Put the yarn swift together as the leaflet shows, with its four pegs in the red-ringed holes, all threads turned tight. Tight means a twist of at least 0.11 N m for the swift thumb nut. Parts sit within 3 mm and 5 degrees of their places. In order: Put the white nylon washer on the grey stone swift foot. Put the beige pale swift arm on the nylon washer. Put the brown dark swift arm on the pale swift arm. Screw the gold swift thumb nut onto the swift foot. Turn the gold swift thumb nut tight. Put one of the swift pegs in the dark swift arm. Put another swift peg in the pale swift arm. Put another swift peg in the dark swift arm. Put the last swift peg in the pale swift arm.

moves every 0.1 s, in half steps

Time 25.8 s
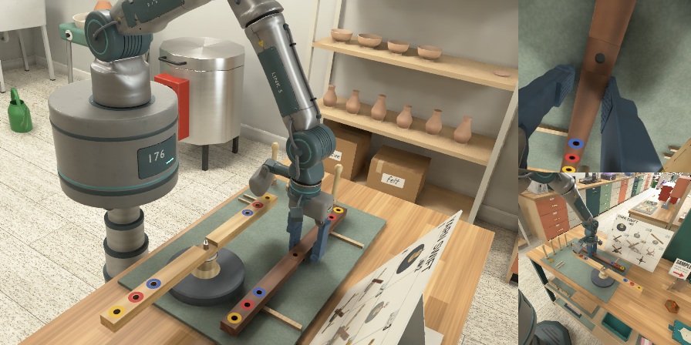C529 R531660450501600500417501555031e483522491

hold
hold
hold
R498484502
R498462502
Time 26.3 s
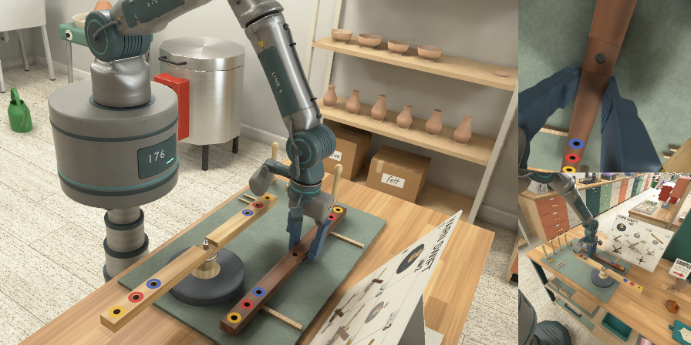C529 R531660450500600500417500555031e483522491

R496434500
R490410499500502500500
R486402495500516500500
R487410491500536500500
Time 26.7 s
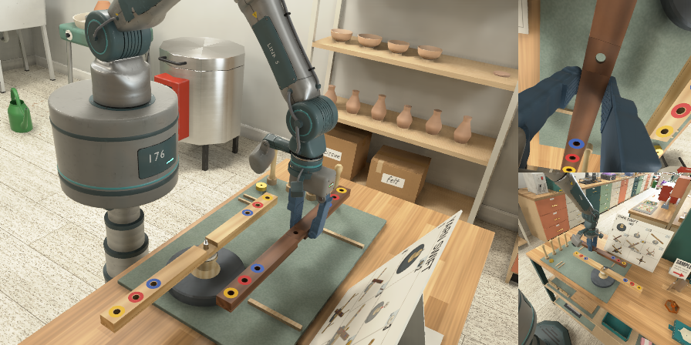C529 R530643449501600500419501559031e477511495

R483428485500550502500
R475442480500554502500
R468456477500554500500
R460468475500554500500
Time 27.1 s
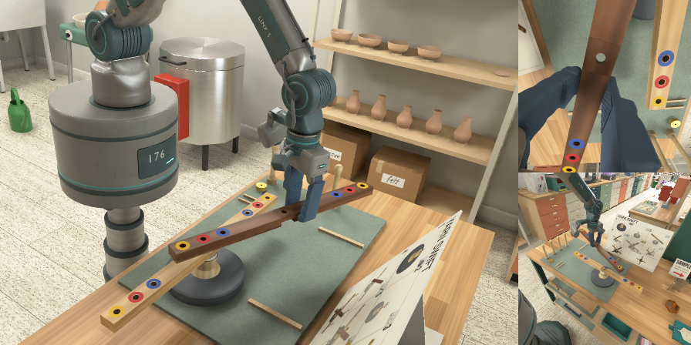C529 R525631445501600500448500586031e471504496

R456482473500554500500
R454492470500554500500
R452500470500554500500
R450506470498554502500
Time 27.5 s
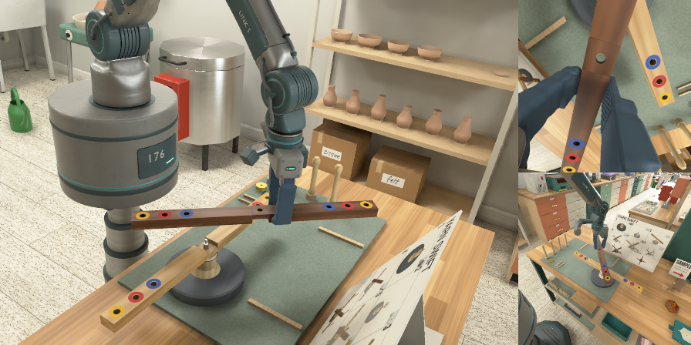C529 R517629439501600500482500598031e465502493

R448510468498554502500
R444512468498554502500
R440512467500554500500
R435512465500554500500
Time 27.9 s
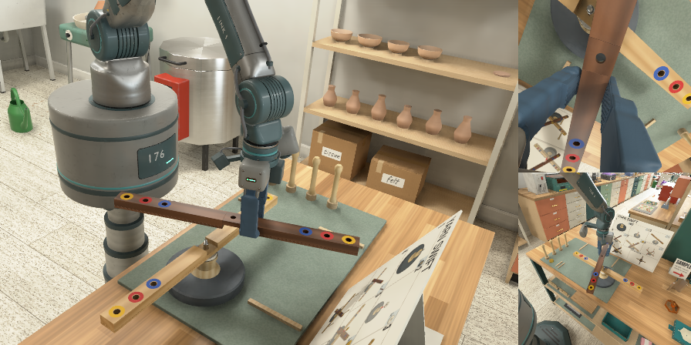C529 R504632431501600500528500596031e460503488

R436512469500548502500
R444510474498538502500
R461504483498524502500
R482498495
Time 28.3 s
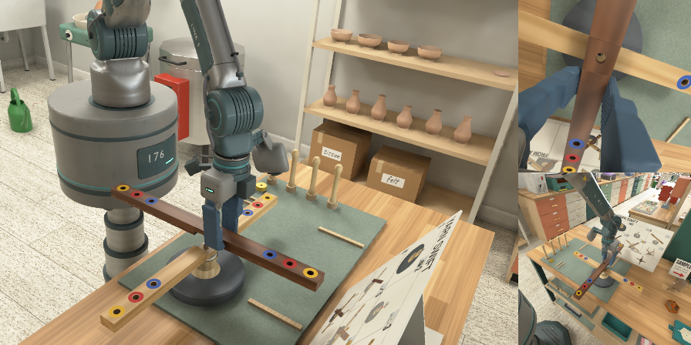C529 R492635424501600500555500584031e455504483

R496496504500502500500
hold
hold
R500498502
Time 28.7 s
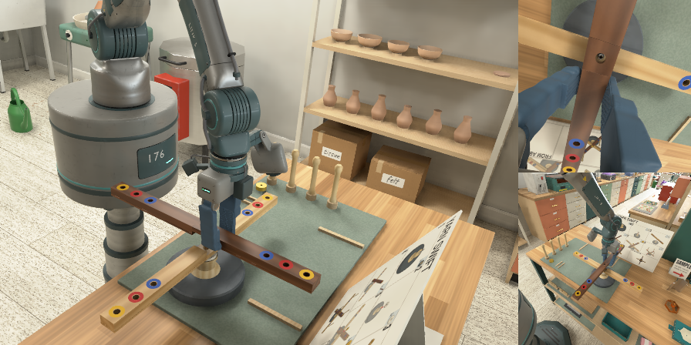C529 R492635425501600500555500583031e455503483

R502504500500500502500
R502508500
R502508502
R502506502500502500500
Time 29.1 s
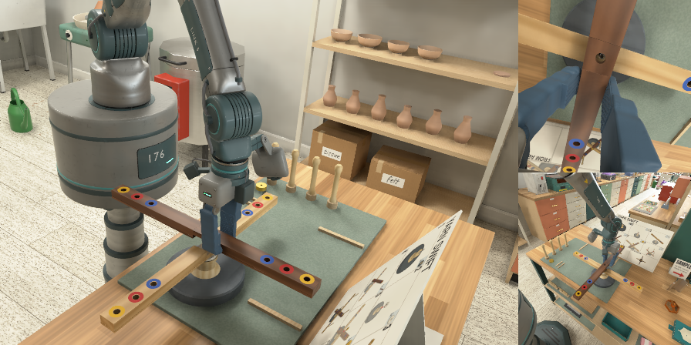C529 R492637424500600500556500583031e456505482

R502506502
R502508500
R502508502
R500506502
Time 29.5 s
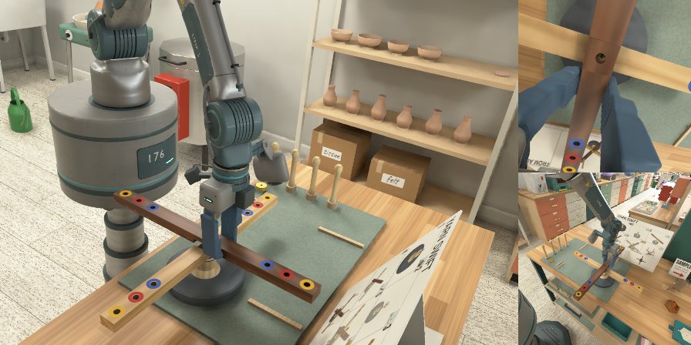C529 R493640424500600500556500583031e457507481

R500506504
R500508504
R500508504
R500508502
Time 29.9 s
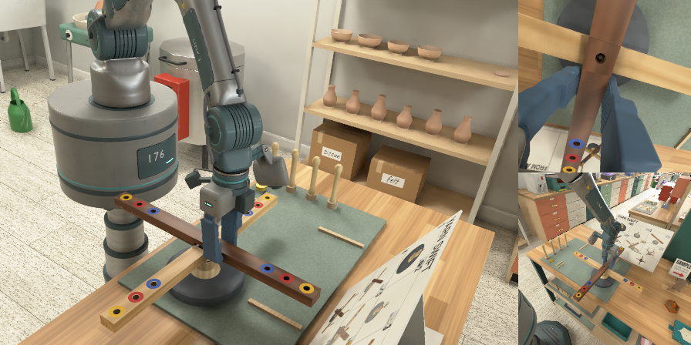C529 R493642424500600500556500583031e457508480

R500504502
R500500502
R500498504
hold
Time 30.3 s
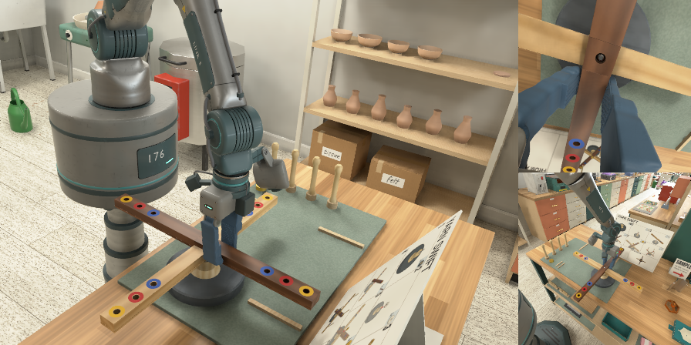C529 R493643424500600500556500583031e458509480

R498498504
hold
R498496502
R498496500
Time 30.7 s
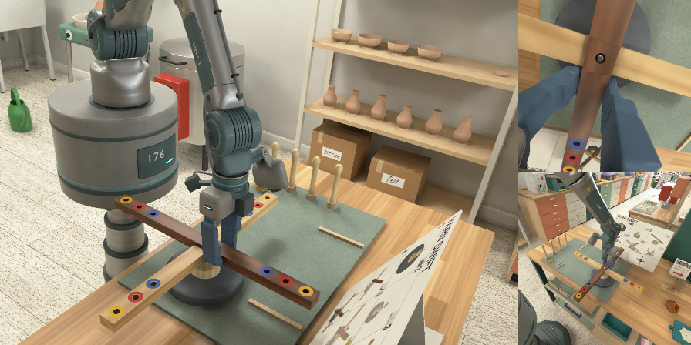C529 R493644424500600500556500583031e458509480

R500498502
R500500502
R500504504
R500506504
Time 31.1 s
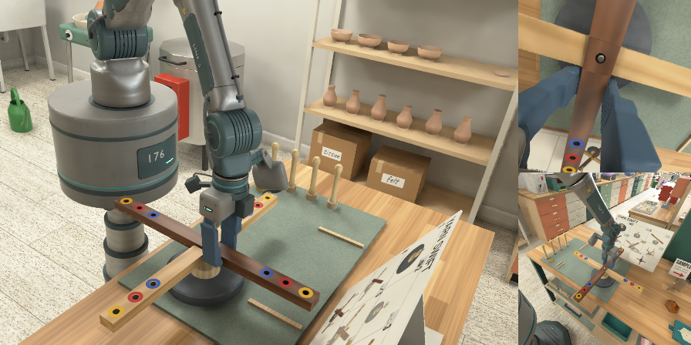C529 R493644424500600500556500583031e458509480

R500506504
hold
hold
hold
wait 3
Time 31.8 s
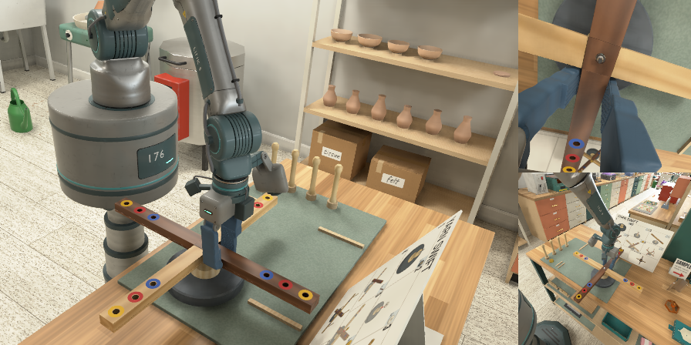C529 R493646424500600500556500583031e458510479

R500496504
hold
hold
R500498504500500500513
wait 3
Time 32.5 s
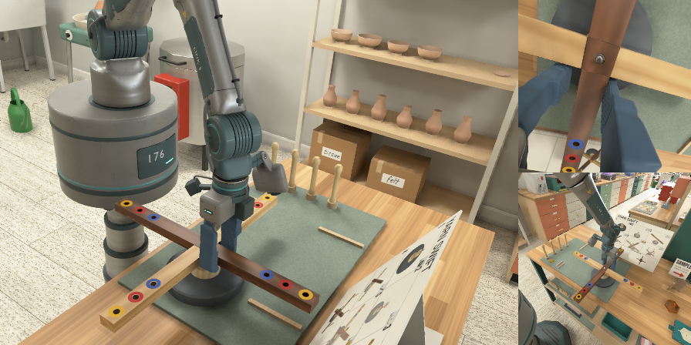C529 R493646424500600500556500583044e458510479

R500492502
R500474504
R501454510500496500500
R504444530500482500500
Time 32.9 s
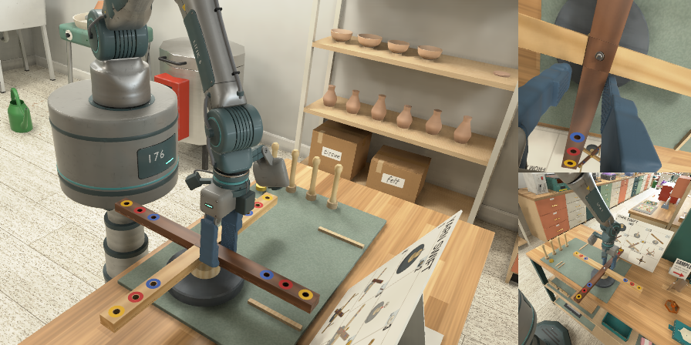C529 R493641425500600500555500583044e457507481

R508448555500468500500
R512464581502454498500
R512482599504444498500
R512494605504436500500
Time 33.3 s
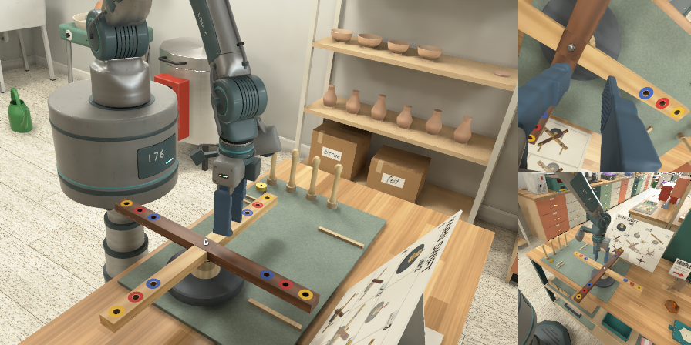C529 R495634440501600501527499596044e457498491

R514502607504432500500
R514506607504430500500
R512508605504428500500
R512508603504426500500
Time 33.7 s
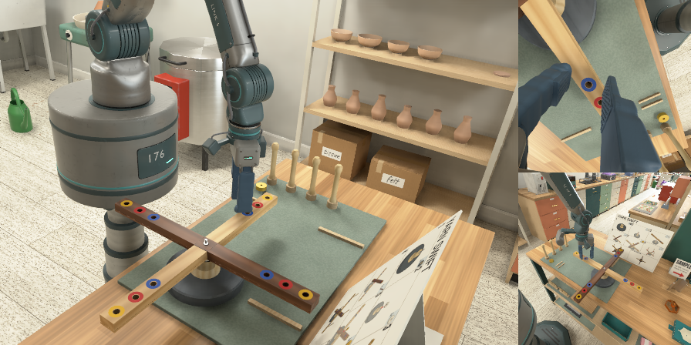C529 R498635462499600503475497597044e460493501

R512508601504426502500
R512508599504426502500
R515508597504426502500
R515508597504428502500
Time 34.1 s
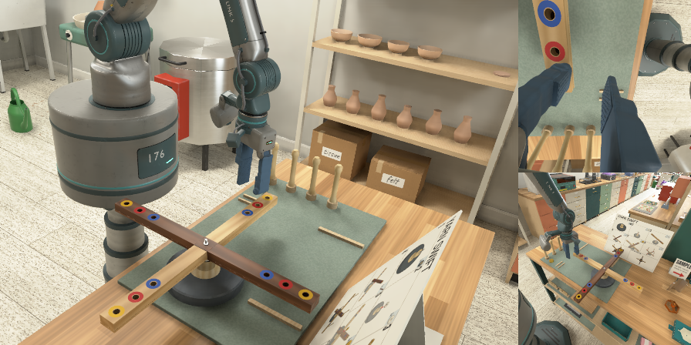C529 R501637483496600503428495569044e464490511

R517510596504432502500
R517512596504436502500
R519516594504440502500
R519526590502448502500
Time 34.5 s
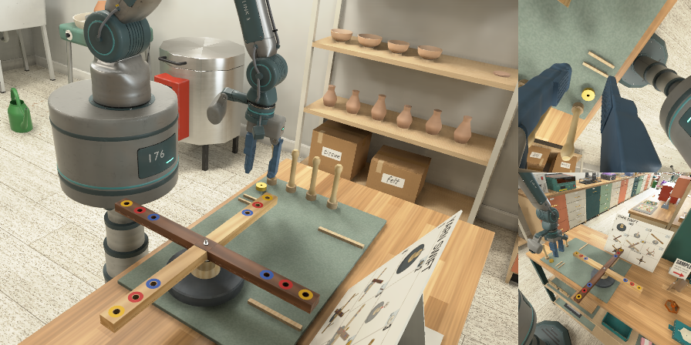C529 R505640503492600502404492527044e471491521

R518534582502458502500
R513540559502476502500
R505538535502492500500
R501524512
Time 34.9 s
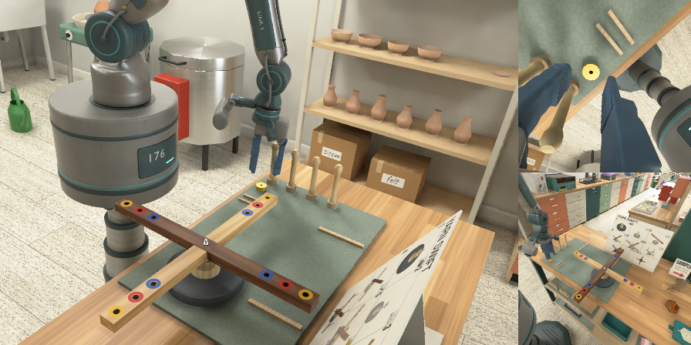C529 R508649517490600500401490506044e480496528

hold
hold
hold
R498498500
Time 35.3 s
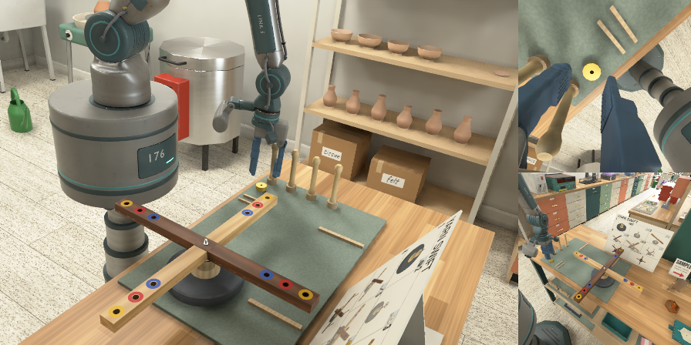C529 R508650517491600501401491507044e480496527

hold
hold
R498498498
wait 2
R496498500
hold
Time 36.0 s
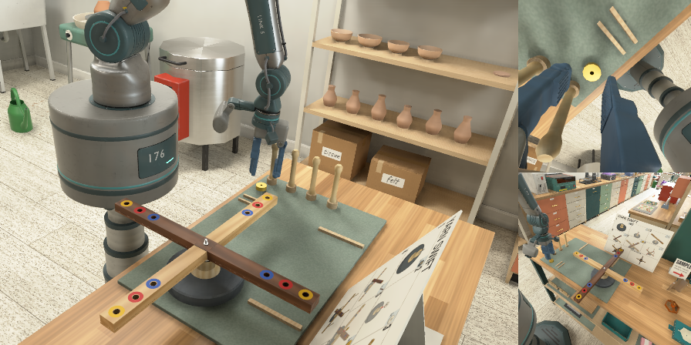C529 R508650517491600501401491507044e480496527

R498508500500500500497
R498524500
R498536500
R496540500
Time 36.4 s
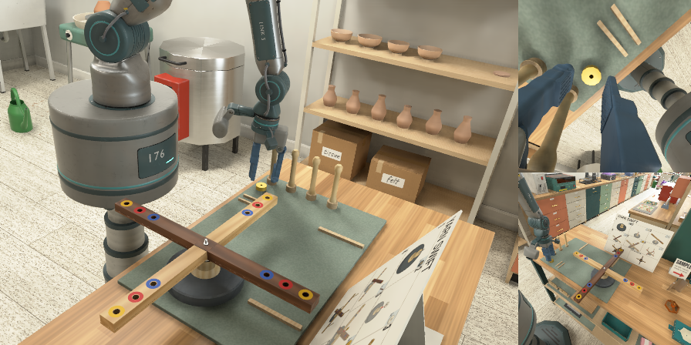C529 R508655517491600501401491507041e484500526

R498536500
R500528500
R502516500
hold
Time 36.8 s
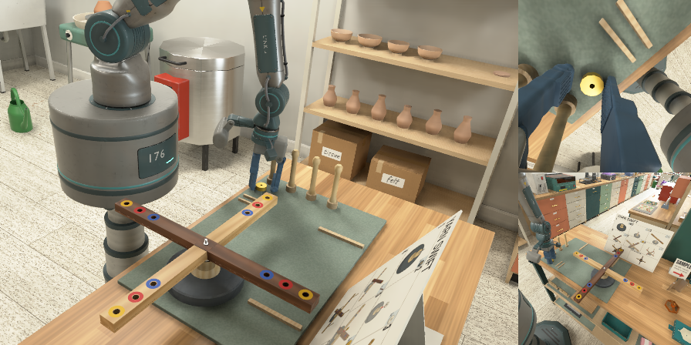C529 R508661517491600501401491507041e488505525

hold
hold
hold
R498498500500500498473
hold
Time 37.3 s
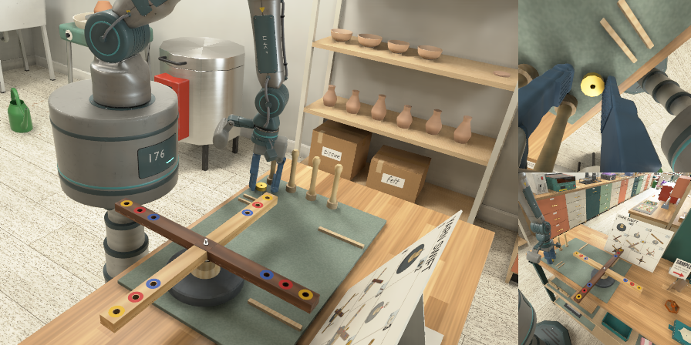C529 R508661517491600501401491507038e488505525

hold
hold
R496494500
R496472498500498500500
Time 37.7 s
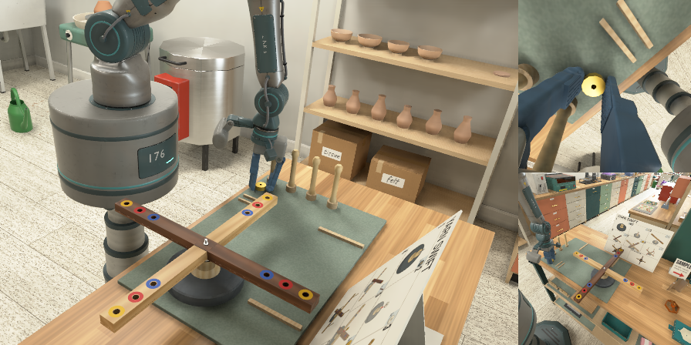C529 R508661517491600501401491507029e488505525

R495448490498496500500
R487428467498492500500
R477424440500488500500
R470436415502486500500
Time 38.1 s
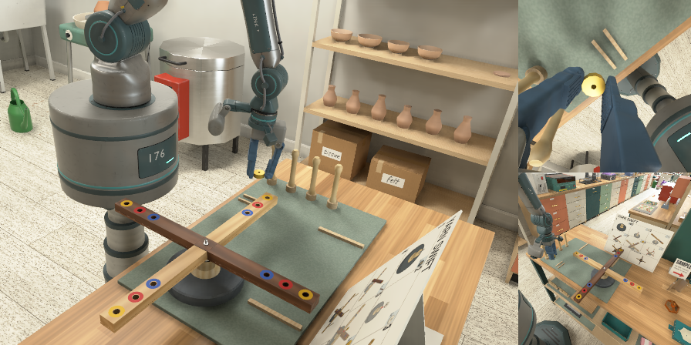C529 R505646508492600500400492500029e477495523

R465456403500484502500
R466472397498484502500
R466480395498484502500
R464484395498484502500
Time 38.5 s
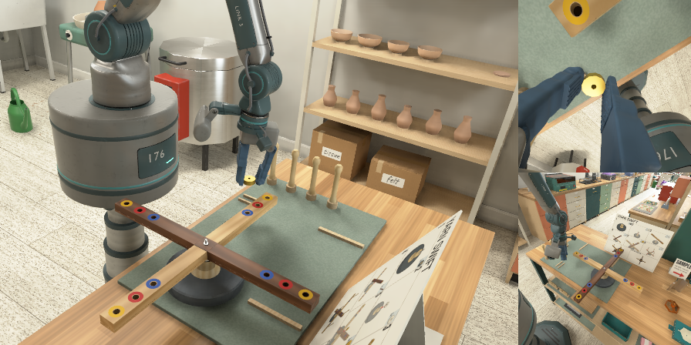C529 R499641486491600500401491488029e468492513

R462486395496482500500
R462486395496482500500
R464486395498482500500
R466488393498482502500
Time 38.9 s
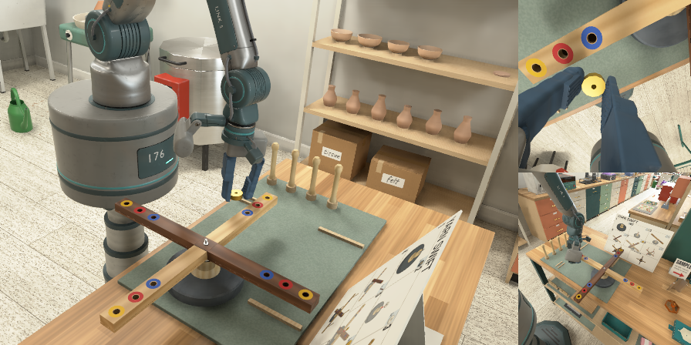C529 R491638463492600498404492475029e461493503

R466488393498484502500
R464488395498484502500
R464486395498484500500
R466486397496486500500
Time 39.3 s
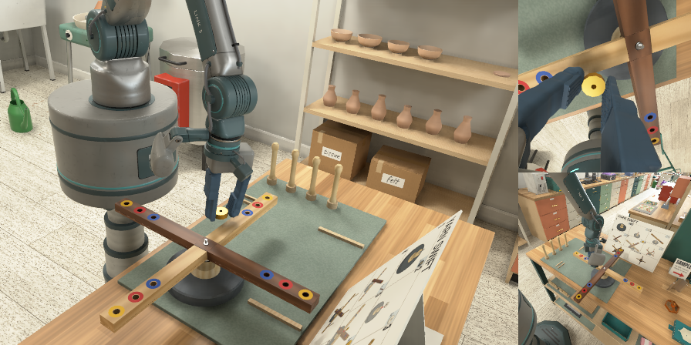C529 R484636440492600497407492464029e455496493

R468488401496486500500
R474490420498490502500
R480492442498494502500
R490494471
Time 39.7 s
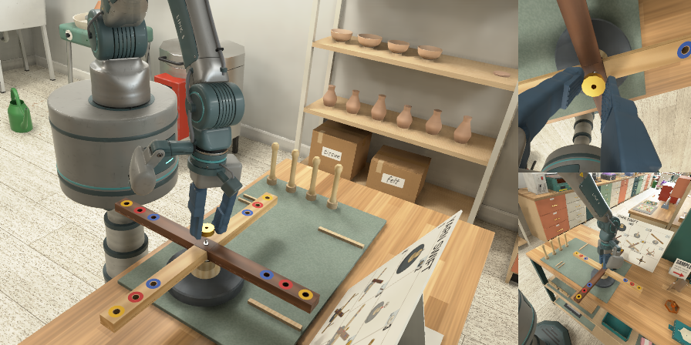C529 R479634424492600496410491458029e451500485

R497496492498498500500
hold
hold
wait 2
R502496506
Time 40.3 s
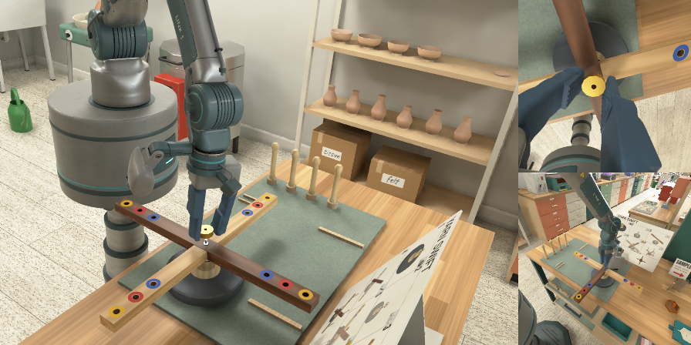C529 R479634424492600495410490457029e451500485

hold
hold
hold
hold
R500502504
